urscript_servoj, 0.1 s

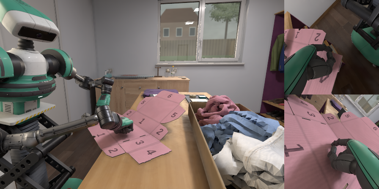R joints 45 31 -38 88 87 -65 -56, 533 -53 791, 6 29 -96, 17 94 29, 0, tips 33 78 95, 28 112 121, 5 41 64, -10 37 59, -22 37 55. L joints 19 60 -21 129 81 -81 -49, 344 187 800, 1 15 -99, 6 99 15, 0, tips 33 -78 94, 29 -110 121, 5 -40 64, -10 -38 59, -22 -38 55. Torso joints 201. Base. Camera 709 -684 1131, -13 97 -21, 99 13 -1
servoj([0.7826, 0.5480, -0.6574, 1.5278, 1.5147, -1.1264, -0.9828]) # right
rq_move(255) # right
set_thumb([0.033, 0.078, 0.095]) # right
set_index([0.028, 0.112, 0.121]) # right
set_middle([0.005, 0.041, 0.064]) # right
set_ring([-0.010, 0.037, 0.059]) # right
set_little([-0.022, 0.037, 0.055]) # right
servoj([0.3245, 1.0414, -0.3698, 2.2462, 1.4165, -1.4203, -0.8623]) # left
rq_move(255) # left
set_thumb([0.033, -0.078, 0.094]) # left
set_index([0.029, -0.110, 0.121]) # left
set_middle([0.005, -0.040, 0.064]) # left
set_ring([-0.010, -0.038, 0.059]) # left
set_little([-0.022, -0.038, 0.055]) # left
set_torso([0.201])
set_base([0.000, 0.000, 0.0000])

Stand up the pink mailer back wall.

servoj([0.7879, 0.5484, -0.6694, 1.5228, 1.4981, -1.1331, -0.9771]) # right
set_index([0.029, 0.100, 0.124]) # right
set_middle([0.005, 0.040, 0.065]) # right
set_little([-0.021, 0.037, 0.055]) # right
servoj([0.2219, 1.1325, -0.2489, 2.2096, 1.4631, -1.3369, -0.8280]) # left
set_index([0.028, -0.108, 0.122]) # left
set_middle([0.005, -0.041, 0.064]) # left
set_little([-0.022, -0.037, 0.055]) # left
